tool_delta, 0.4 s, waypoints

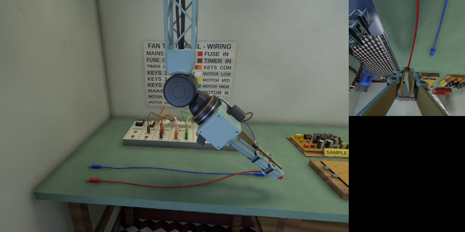R 277 327 437, 76 63 -17, 25 -5 97, 11. Base. Camera 416, 0 36 93, 100 -1 0

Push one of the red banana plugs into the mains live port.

R501510416526537530495 B500500500
